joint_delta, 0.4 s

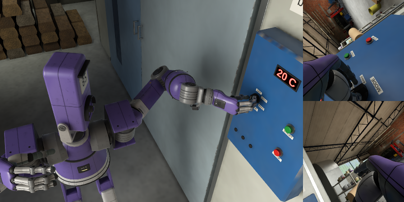R joints 103 56 -22 128 -97 48 -80, 346 -74 1529, 5 100 -7, 90 -2 44, 96, tips 15 -12 123, 21 106 124, 4 106 125, -13 107 122. L joints 93 128 -41 128 42 -65 -23, 250 622 1421, 0 100 0, -100 0 0, 20, tips 15 -30 125, 21 -65 125, 4 -67 125, -12 -65 122. Torso joints 479. Camera 809 -8 2070, -70 30 -65, 39 92 1

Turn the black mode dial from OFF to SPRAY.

L504502486481497523491486t500493500i500508500m500506500r500508500
